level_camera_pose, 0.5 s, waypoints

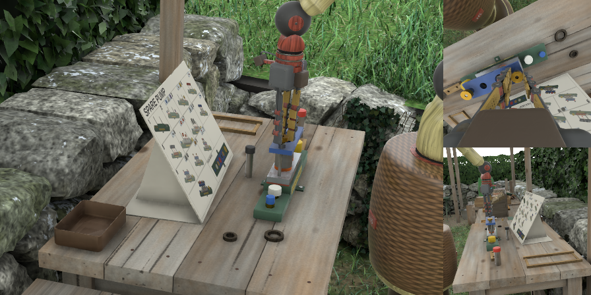R 176 629 1655, -1 100 1, -57 0 -82, 28. Base. Camera 804, 2 38 93, 100 -5 0
R544657664499600501443500418028 B500500500

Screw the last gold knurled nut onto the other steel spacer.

R544657664499600501400499493000
